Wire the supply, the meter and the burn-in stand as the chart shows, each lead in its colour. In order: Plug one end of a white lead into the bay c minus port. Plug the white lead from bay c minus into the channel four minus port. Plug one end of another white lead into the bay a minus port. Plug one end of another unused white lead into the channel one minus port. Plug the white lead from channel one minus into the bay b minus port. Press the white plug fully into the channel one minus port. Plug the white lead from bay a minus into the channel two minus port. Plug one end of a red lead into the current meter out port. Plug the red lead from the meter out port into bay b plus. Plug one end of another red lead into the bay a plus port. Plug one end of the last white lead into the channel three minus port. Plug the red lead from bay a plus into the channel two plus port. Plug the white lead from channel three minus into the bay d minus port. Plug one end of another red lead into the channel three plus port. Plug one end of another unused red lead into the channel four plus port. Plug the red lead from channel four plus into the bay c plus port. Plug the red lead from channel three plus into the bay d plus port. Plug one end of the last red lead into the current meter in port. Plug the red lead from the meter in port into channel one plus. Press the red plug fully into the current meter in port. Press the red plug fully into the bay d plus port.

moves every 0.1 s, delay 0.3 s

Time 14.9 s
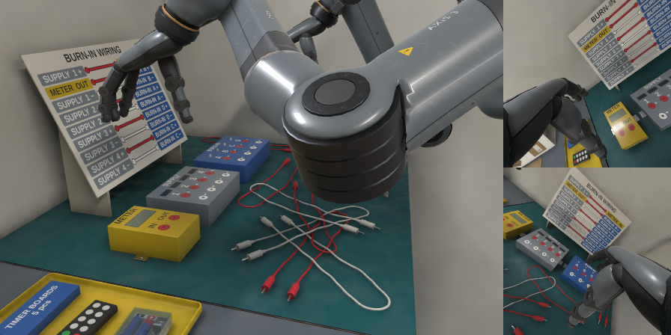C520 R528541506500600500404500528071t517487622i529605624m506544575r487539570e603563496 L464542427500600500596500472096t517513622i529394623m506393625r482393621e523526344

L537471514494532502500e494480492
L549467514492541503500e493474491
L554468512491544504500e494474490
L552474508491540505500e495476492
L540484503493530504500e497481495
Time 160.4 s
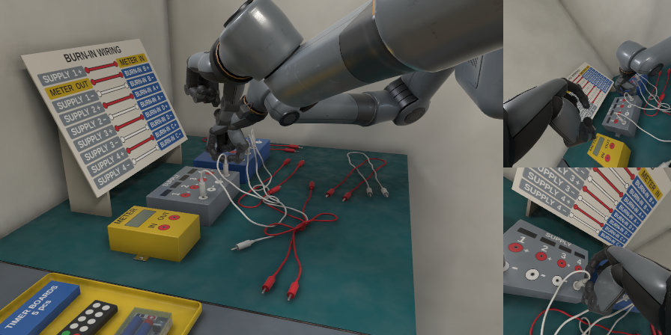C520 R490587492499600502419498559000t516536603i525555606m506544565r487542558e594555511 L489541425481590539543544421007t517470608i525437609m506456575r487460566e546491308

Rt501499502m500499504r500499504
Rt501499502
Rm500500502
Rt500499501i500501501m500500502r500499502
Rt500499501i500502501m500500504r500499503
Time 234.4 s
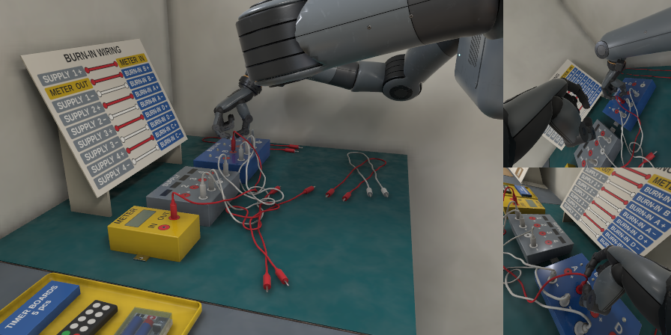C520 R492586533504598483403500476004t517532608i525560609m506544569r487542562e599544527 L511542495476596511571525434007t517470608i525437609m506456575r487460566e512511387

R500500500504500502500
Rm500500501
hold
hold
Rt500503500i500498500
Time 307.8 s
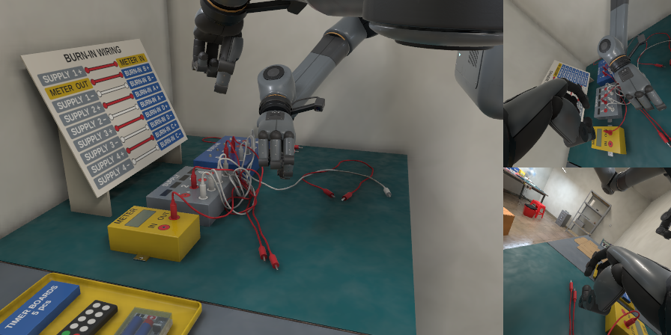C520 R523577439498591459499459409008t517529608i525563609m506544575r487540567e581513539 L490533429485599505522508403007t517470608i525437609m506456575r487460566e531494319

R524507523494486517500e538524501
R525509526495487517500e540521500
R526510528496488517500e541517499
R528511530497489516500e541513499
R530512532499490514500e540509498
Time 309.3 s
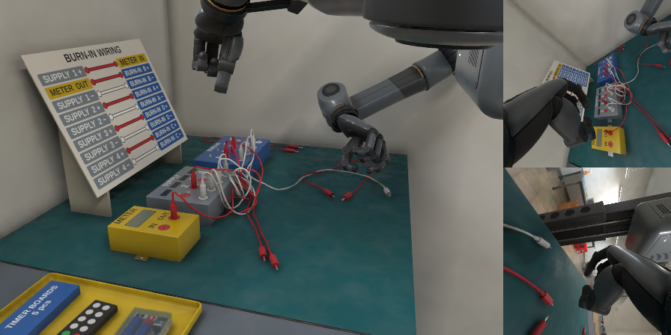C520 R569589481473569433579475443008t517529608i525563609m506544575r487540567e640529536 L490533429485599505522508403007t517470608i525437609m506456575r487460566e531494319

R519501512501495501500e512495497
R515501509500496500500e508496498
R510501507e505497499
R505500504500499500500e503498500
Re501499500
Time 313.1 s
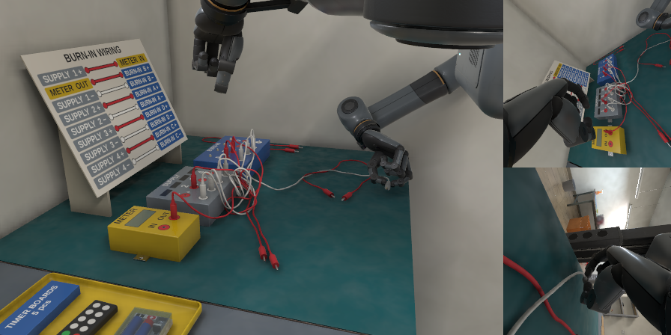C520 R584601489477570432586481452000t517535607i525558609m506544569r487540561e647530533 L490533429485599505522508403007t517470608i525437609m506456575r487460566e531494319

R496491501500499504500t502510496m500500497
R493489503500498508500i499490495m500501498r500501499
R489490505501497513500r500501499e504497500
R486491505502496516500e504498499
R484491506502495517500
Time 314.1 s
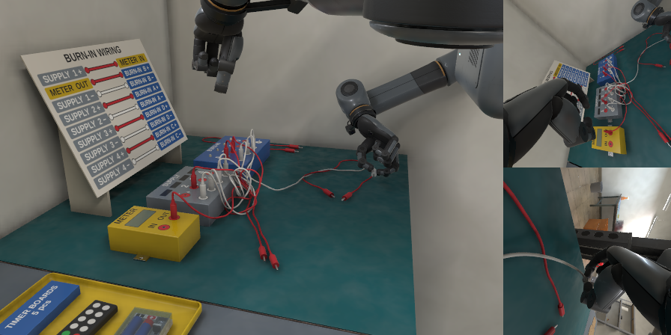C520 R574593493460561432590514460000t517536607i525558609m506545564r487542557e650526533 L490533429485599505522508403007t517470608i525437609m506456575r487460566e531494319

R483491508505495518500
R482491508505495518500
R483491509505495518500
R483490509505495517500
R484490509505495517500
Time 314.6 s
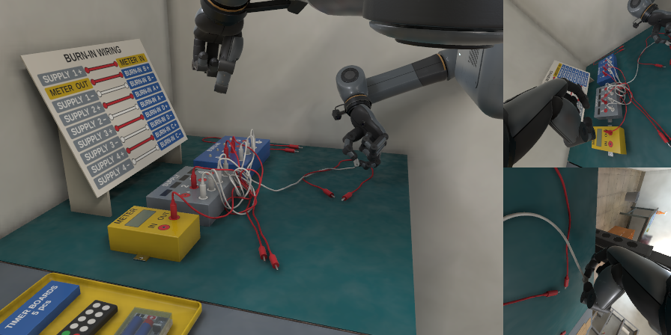C520 R564588497448550431584547471000t517536607i525557609m506545564r487542557e651525533 L490533429485599505522508403007t517470608i525437609m506456575r487460566e531494319

R484490509506494517500
R483490510507495517500
R483489510507495517500
R484490510508495517500
R483490511509495517500
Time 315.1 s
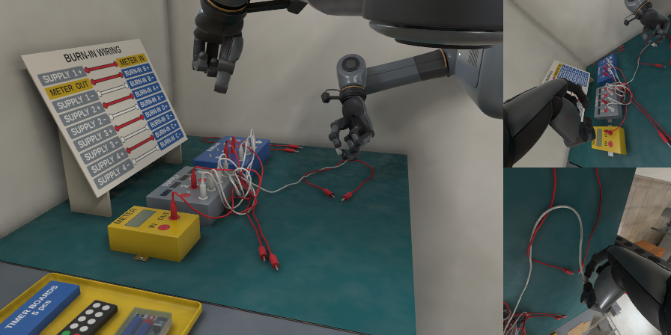C520 R555582503441539430566574485000t517536607i525558609m506545564r487542557e652526532 L490533429485599505522508403007t517470608i525437609m506456575r487460566e531494319

R483490511509495516500
R483489511509495516500
R483489512510496516500e501507495
R484490513510496515500
R484490513511496515500
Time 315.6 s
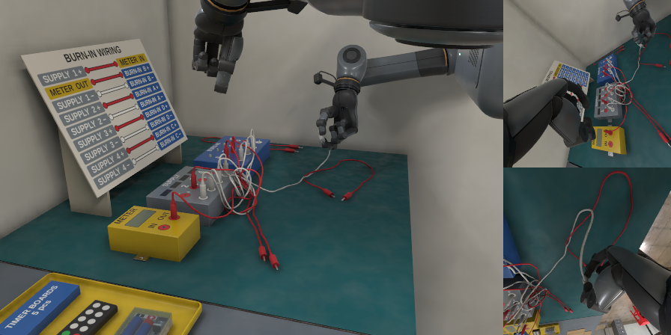C520 R546577509437531429541591503000t517536607i525558609m506545564r487542557e653527531 L490533429485599505522508403007t517470608i525437609m506456575r487460566e531494319

R484491514512496515500
R484491514512496514500
R484491514513497513500i499490493r500501499
R484491515514497513500
R485491516514497513500
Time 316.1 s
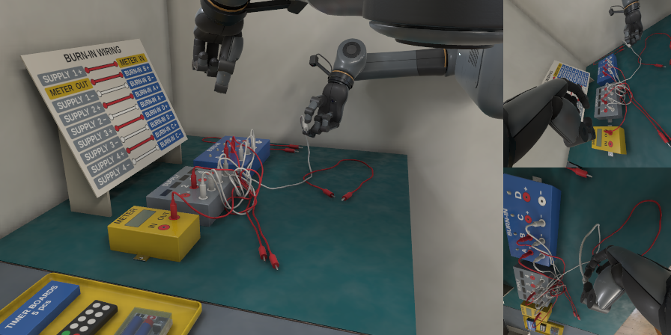C520 R536571516434527430512596525000t517536607i525558609m506545564r487542557e652530530 L490533429485599505522508403007t517470608i525437609m506456575r487460566e531494319

R485493517514497512500
R485494517515498511500
R486494517516498510500
R486495518517499509500
R486496519517499508500
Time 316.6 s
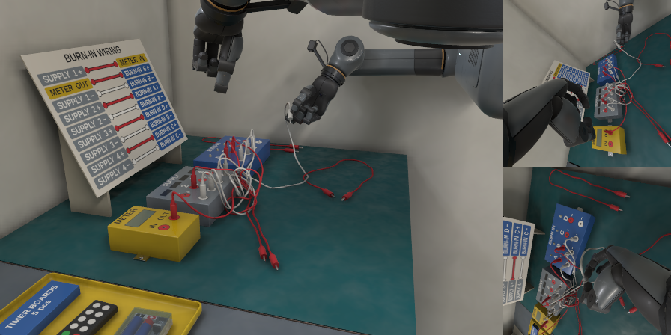C520 R528567525432529433488586549000t517536607i525557609m506545564r486543556e651532529 L490533429485599505522508403007t517470608i525437609m506456575r487460566e531494319

R486496520518499506500t502512494i499489493
R487498520518499505500t502511495i499489494
R487500520518500504500i499489493
R487502521519500502500i499490494e490500505
R488502522520500501500t503513494i499487492
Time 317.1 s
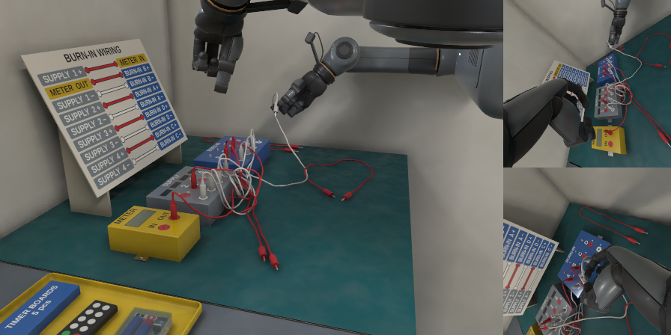C520 R520565535429540441475563573000t516536607i525558609m506545564r486543556e647531532 L490533429485599505522508403007t517470608i525437609m506456575r487460566e531494319

R489504522519500499500t503515493i499485491
R489506522518500497500t504517491i499483489
R490509520517500495500t504519489i499481487
R491512519516500494500t504522487i498479485
R493516515513500494500t505523486i498479484
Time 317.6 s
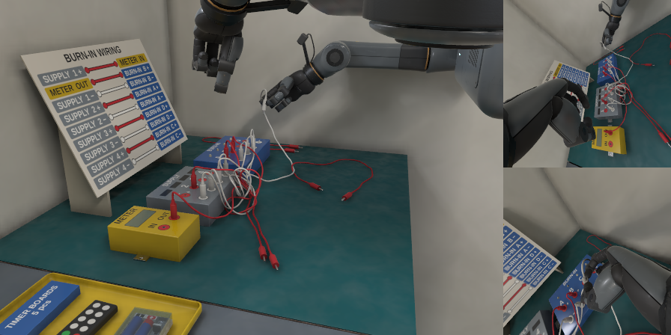C520 R513568548429557457472534590000t516536608i525558610m506545564r486543556e641530535 L490533429485599505522508403007t517470608i525437609m506456575r487460566e531494319

R496519511509500495500i498478484
R498521506505500497500t505521488i498479485
R500521503t504517491i498483489m500500499
R500516501t504512494i499487492m500501498r500501499
R501510500t503511494i499488492m500500499e499508496
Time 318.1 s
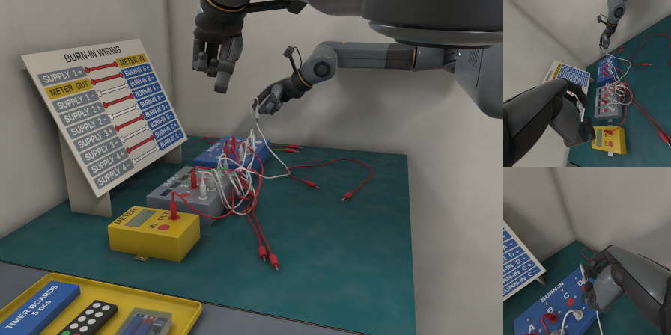C520 R510577556436572472473514595000t516536608i525558610m506545564r486543556e635531537 L490533429485599505522508403007t517470608i525437609m506456575r487460566e531494319

R500504500
Rr500499501
hold
hold
R498500496500499500500
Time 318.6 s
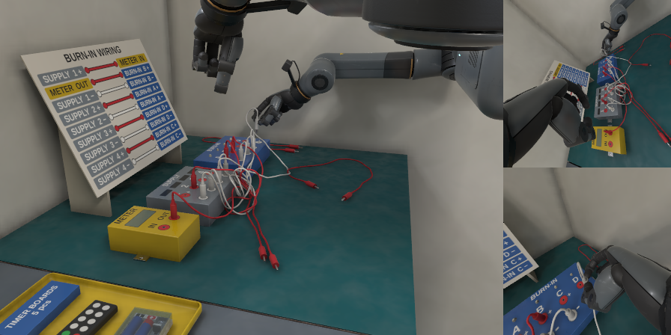C520 R510583556436572472473514595000t516536608i525558610m506545562r486544555e634534535 L490533429485599505522508403007t517470608i525437609m506456575r487460566e531494319

R496500492500498499500
R494499487501497499500
R493499485501496499500
R494503487500496499500
R497506493500497499500
R500508500
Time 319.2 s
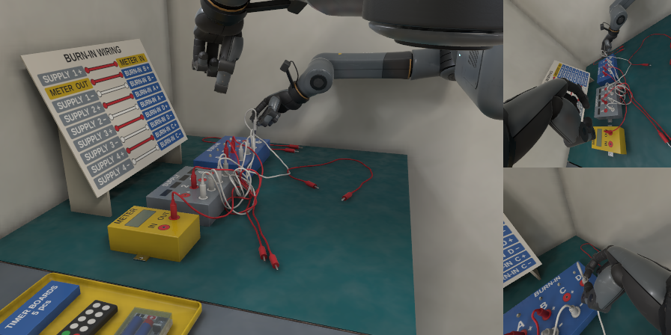C520 R508583552438573471470513595000t516536608i525558610m506545562r486543556e633534536 L490533429485599505522508403007t517470608i525437609m506456575r487460566e531494319

R503508504
R505506506
R506504508
R507502508
R507500507
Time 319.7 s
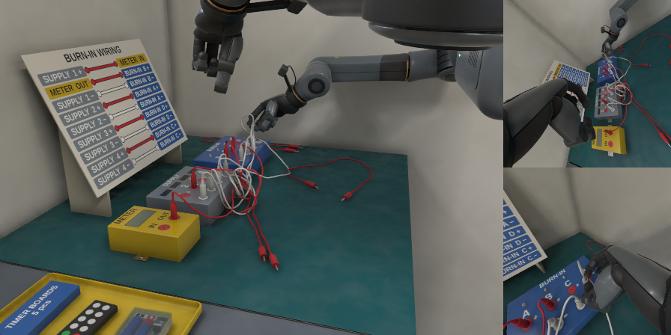C520 R507586551440573468467513593000t516536608i525558610m506545562r486543556e632534536 L490533429485599505522508403007t517470608i525437609m506456575r487460566e531494319

R506500506
R504500504
R503500502
R501500501
hold
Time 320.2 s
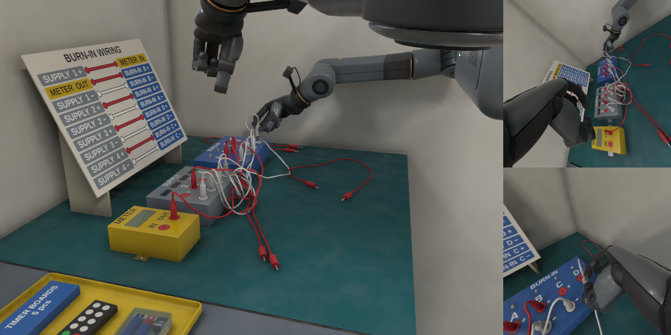C520 R511587554440573468467513593000t516536608i525558610m506545562r486543556e635532536 L490533429485599505522508403007t517470608i525437609m506456575r487460566e531494319

R500500500
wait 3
R500502499i499489493m500500501
R500503499
R500504499t502510495
R500504500
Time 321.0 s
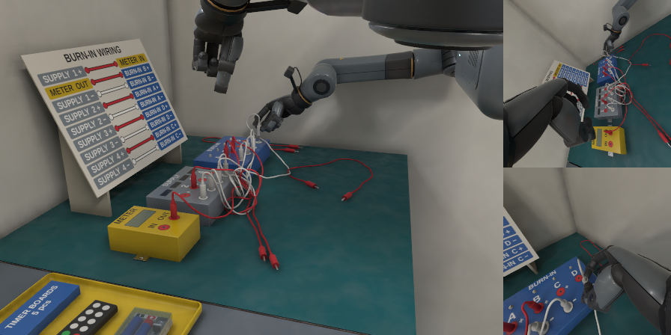C520 R511588555440573468467513593000t516536608i525558610m506545563r486543556e635532536 L490533429485599505522508403007t517470608i525437609m506456575r487460566e531494319

R500504500t503510495
R500504500i499490494
R500505500499500499500t503511494i499489493
Rt503513493i499487492
R500503500t503515492i499485491
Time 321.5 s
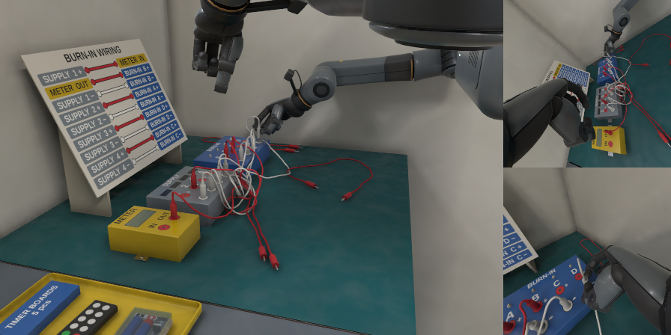C520 R511589554440573468467513593000t516536608i525557610m506545563r486543556e634533536 L490533429485599505522508403007t517470608i525437609m506456575r487460566e531494319

Rt503517490i499484489
R501504500t504519489i499482488
Rt504520488i498481486
R500504500
R500505500
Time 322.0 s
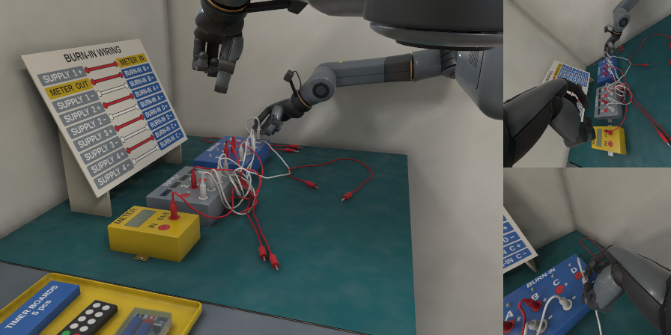C520 R511590554440573468467514593000t516536608i525557610m506545563r486543556e634533536 L491533429485599505522508403007t517470608i525437609m506456575r487460566e531494319

hold
hold
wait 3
R500506501
hold
R500507500
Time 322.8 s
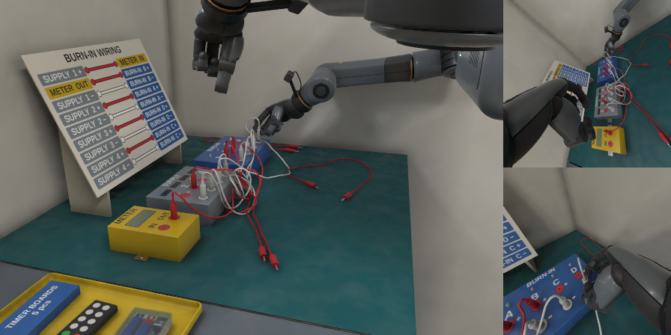C520 R511590554440573468467514593000t516536608i525557610m506545563r486543556e634533536 L491533429485599505522508403007t517470608i525437609m506456575r487460566e531494319

hold
R501505500
R500506500
hold
hold
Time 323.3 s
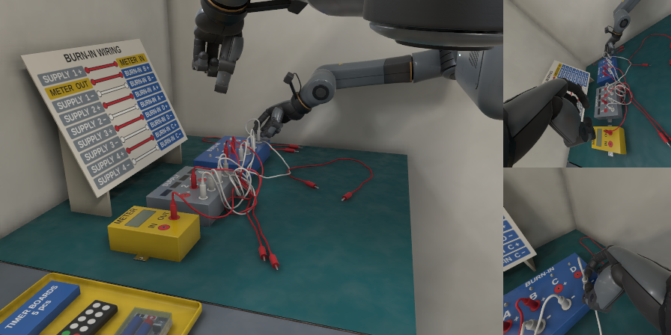C520 R511591554440573468467514593000t514536608i525557609m506545563r486543556e634533536 L491533429485599505522508403007t517470608i525437609m506456575r487460566e531494319

R500502500502500497500t505516491i499485491
R501498499505500494500t502506498i500495498
R500495499508500490500t500499500i500501500
R499492499509501486500t500498500
R499490499509501484500t500497500i500502500
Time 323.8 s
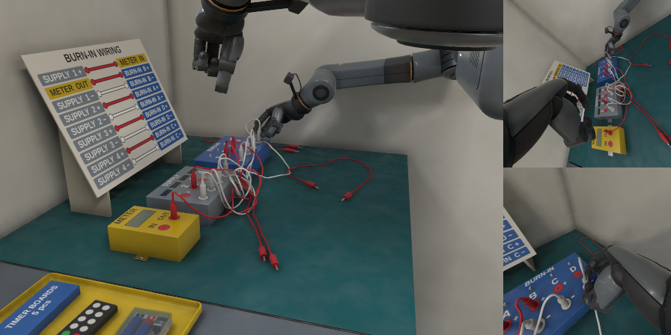C520 R511591554442576469467513594000t514536608i525557609m506545563r486543556e633533536 L491533429485599505522508403007t517470608i525437609m506456575r487460566e531494319

R499490499509500484500t500497500i500503500
R499492499510500484500m500499502r500499502
R498493499510500484500t502499499m500499506r500499505
R498494499509500484500i500500499m500498507r500499505
R499496499509500484500m500499507r500499505e475499501
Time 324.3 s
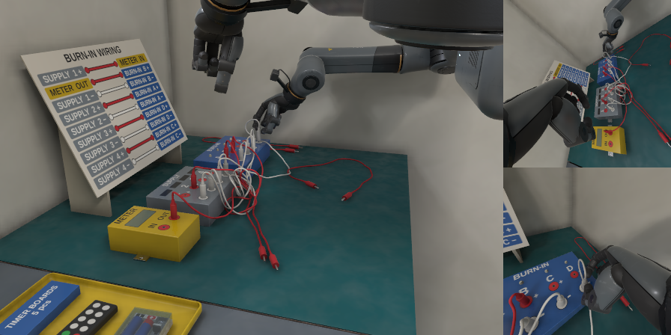C520 R511588555464592484470505595003t514533608i525560610m506545563r486543556e624529540 L490533429485599505522508403007t517470608i525437609m506456575r487460566e531494319

R499498499509500485500t501500500m500500505r500499505
R499500499508500486500m500501504r500499505e476495502
R499500500505500491500
R500499501502501496500e492492503
hold
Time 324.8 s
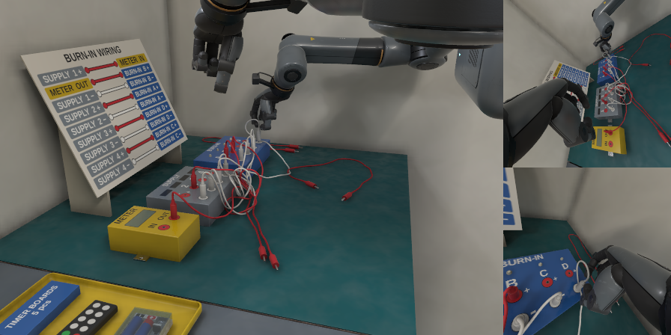C520 R512586555492600501470497595003t517533607i525560609m506543573r487541564e611527542 L490533429485599505522508403007t517470608i525437609m506456575r487460566e531494319

hold
hold
hold
Rt501503500i500498500
R499500498t501502499i500498499
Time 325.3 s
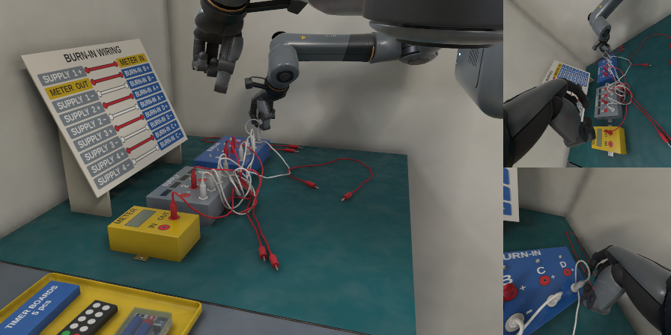C520 R512586555498600504470496595003t517533608i525560609m506544575r487540567e609525542 L490533429485599505522508403007t517470608i525437609m506456575r487460566e531494319

R498500497t501510496i499491496m500500498r500500498
R498500498t500500499i500499500m500500501r500499500
Rt501507497i500494497m500500499r500500499
R500502500t500498502i500501502m500500501r500500501
R500505500t500500501i500499500r500501500
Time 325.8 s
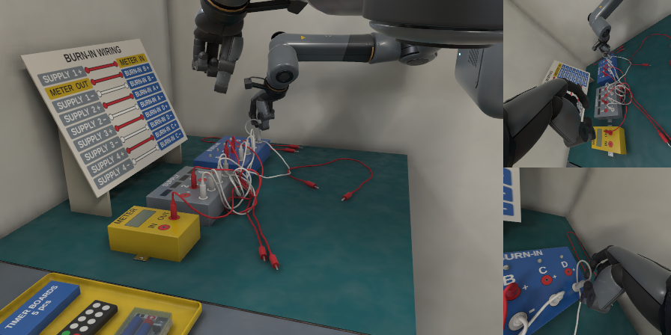C520 R511586554498600504470496595000t518538606i525555607m506544574r487540566e608525542 L490533429485599505522508403007t517470608i525437609m506456575r487460566e531494319

R501507500t501504499i500495499m500500497r500500497
R501510500t501504498i500496499
R501512500t500503499i500498501r500500497
R501514500500500499500i500499501m500500497r500500497
R502517500m500500497
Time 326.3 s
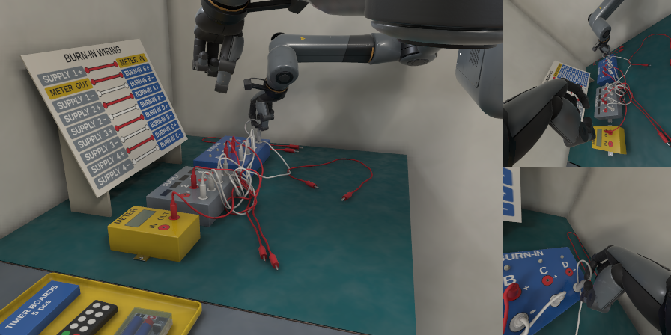C520 R511586554497600504470495595000t518538606i525553606m506544572r487540564e608526542 L491533429485599505522508403007t517470608i525437609m506456575r487460566e531494319

R502518500t501505499i500498501m500500497r500500497
R502519500t502508497i500496501m500500497r500500497
R502519500t502510496i499495501m500500497
R502520499t502512495i499494501m500500497r500501498
R502521499m500500497
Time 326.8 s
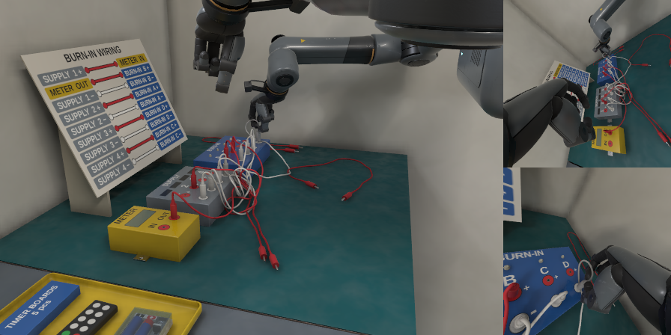C520 R511587554496600505470494595000t517536607i525552603m506544568r487540559e608526542 L491533429485599505522509403007t517470608i525437609m506456575r487460566e531494319

Rt503513495m500501498r500501499
Rr500501499
Rt504512495r500501499
Rt503511495i499496503r500501499
R501516498t503510495i499496502
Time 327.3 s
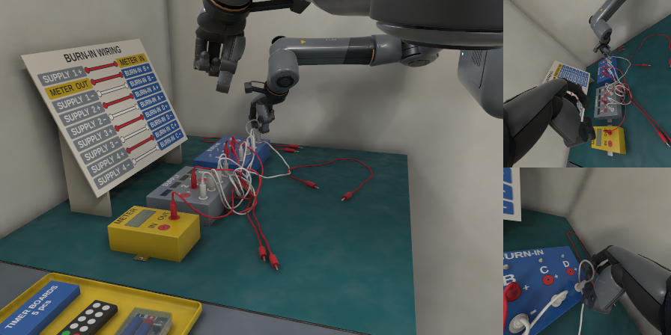C520 R511589555496600505471494595000t516536607i524551601m506545564r487542557e608526542 L491533429485599505522509403007t517470608i525437609m506456575r487460566e531494319

R502512498t503506497i500500504m500499502r500500502
R502508499t502499499i500507506m500500506r500498506e500496502
R502505499t502494501i501511507m500499510r500499507e499492504
R502502499t501493501i501512507m500500509r500499506e499492504
R502500499t500494501i501512508r500499505
R502498501t500498500i501511507m500500502
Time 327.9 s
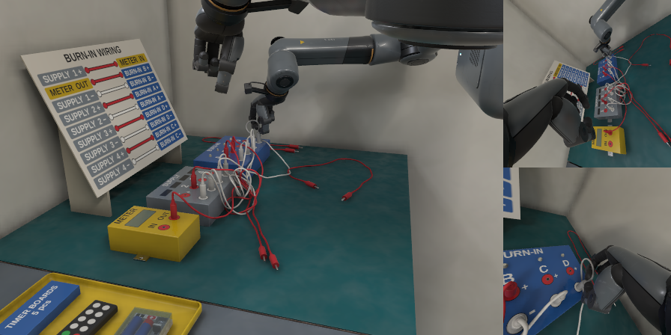C520 R511588555497600504470495595000t517535607i525554603m506544570r487541562e608524543 L490533429485599505522508403007t517470608i525437609m506456575r487460566e531494319

R503491502i500502501
R505485502i500498499
R507481501500501500500i500497498
R509480499500503500500
R510483496500507500500
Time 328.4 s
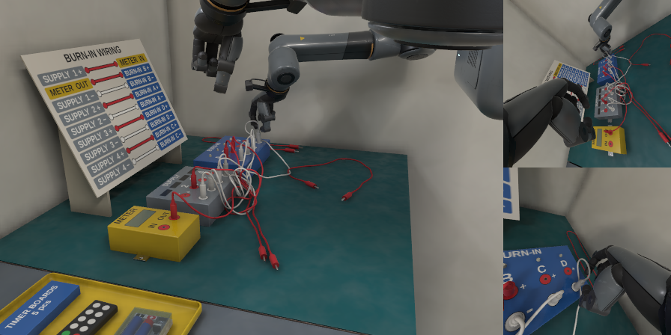C520 R513585555498600504470495595008t517530608i526565610m506544575r487540566e609521544 L490533429485599505522508403007t517470608i525437609m506456575r487460566e531494319

R510487491500511500500
R509492487499515500500
R510496483499518499500e488500499
R511499481500519499500e485496500
R511499481500518499500e485495500
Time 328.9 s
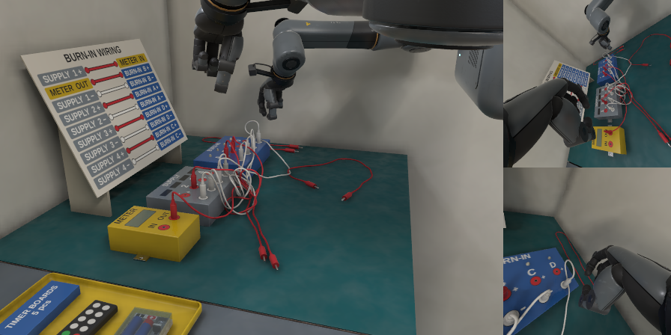C520 R518577552498600504486495599007t517530608i525563609m506544575r487540566e610518545 L490533429485599505522508403007t517470608i525437609m506456575r487460566e531494319

R511500479499518500500e485499498
R510501479499518500500e485501497
R511503478499519499500e484503496
R510505476499519499500e482502496
R510508474499518499500e479492498
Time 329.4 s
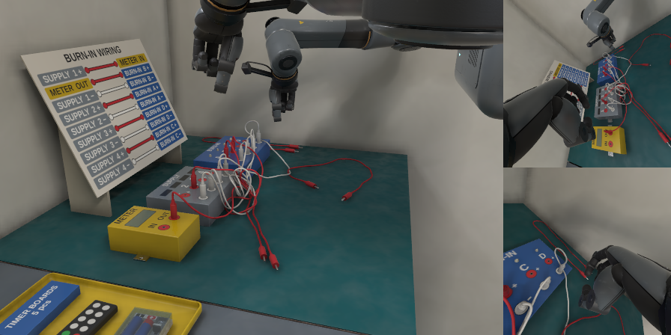C520 R524576541500600504521496598007t517530608i525563609m506544575r487540566e602517545 L490533429485599505522508403007t517470608i525437609m506456575r487460566e531494319

R510511473499518499500e476486498
R511514472499519499500e476486497
R511516472499519499500e478495494
R511515473499519499500e482500493
R511515473498519499500e485503493
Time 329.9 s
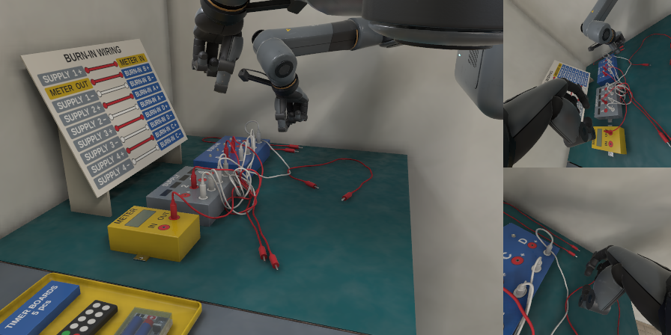C520 R530581527502600503552496585007t517530608i525563609m506544575r487540566e591513543 L490533429485599505522508403007t517470608i525437609m506456575r487460566e531494319

R511513474499519499500e489505494
R511511476499519500500e492508494
R511508478499519500500e495505496
R512508479500518500500e496503497
R511506481500516501500e497501498
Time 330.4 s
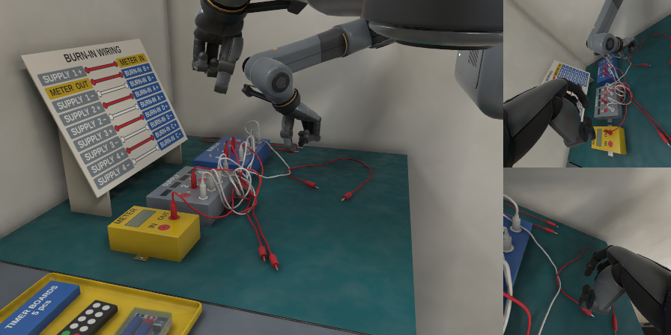C520 R536588513504600501579496561007t517530608i525563609m506544575r487540566e584515540 L490533429485599505522508403007t517470608i525437609m506456575r487460566e531494319

R509505485500514501500e499499500
R507503490500510500500e498497500
R504501494500506500500e498497500
Re498495501
R501500499
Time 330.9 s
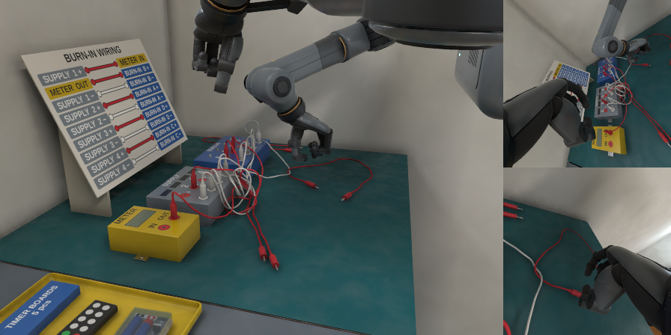C520 R541591504503600501593496538007t517530608i525563609m506544575r487540566e582515539 L490533429485599505522508403007t517470608i525437609m506456575r487460566e531494319

hold
R500500500
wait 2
R500508499e495497498
R500518498e491497496
R499526497501501500500e491506493
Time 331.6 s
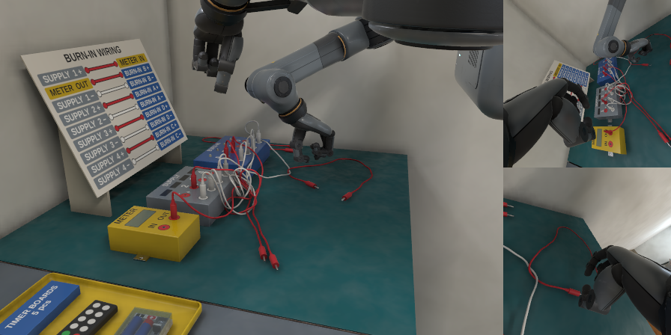C520 R542591503503600501593497536007t517530608i525563609m506544575r487540566e582514539 L490533429485599505522508403007t517470608i525437609m506456575r487460566e531494319

R500530497e492513491
R500526499501500500500e496512493
R500518500
R501511500
R501507500
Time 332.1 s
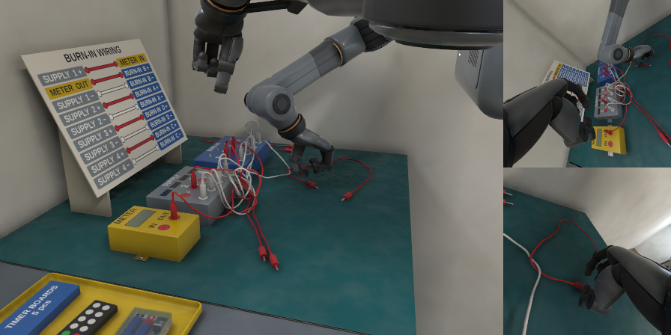C520 R542603502504600502594496535007t517530608i525563609m506544575r487540566e578518536 L490533429485599505522508403007t517470608i525437609m506456575r487460566e531494319

hold
hold
hold
R500501500t500503500i500495500
hold
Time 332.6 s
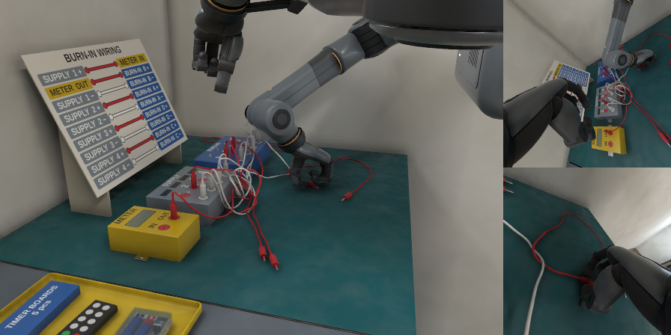C520 R542607502503600502594496535007t517530607i525563609m506544575r487540566e577519535 L490533429485599505522508403007t517470608i525437609m506456575r487460566e531494319

Ri500495500
Rt500502500i500495500
Rt500502500i500495500
Rt500499500i500499499
Rt500502499i500498498m500500498r500500499
R500502500t501505497i500495496m500500497r500500497
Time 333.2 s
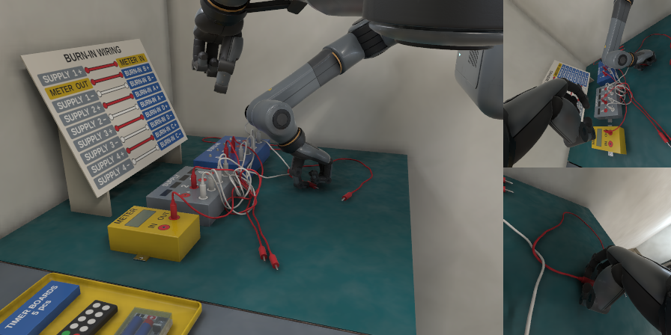C520 R542607502503600502594496535001t517533607i525557609m506544575r487540566e577519535 L490533429485599505522508403007t517470608i525437609m506456575r487460566e531494319

Rt501506498m500500497
Rt501507498i500493497m500500497r500500497
Rm500500497r500500497
R501500500m500500497r500500497
R500499500m500500497r500500497
